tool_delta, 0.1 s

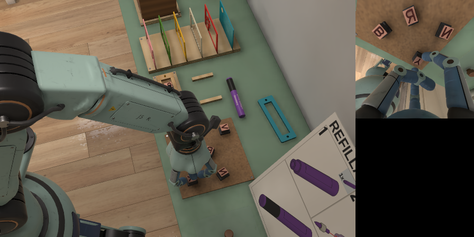R -36 922 403, 0 100 0, 31 0 -95, 36, tips 0 29 102, 22 12 146, -22 13 147. Base. Camera 963, -6 86 51, 100 7 0

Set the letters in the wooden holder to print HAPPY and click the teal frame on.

R500500511500500500499t500500500i500500500m499500500
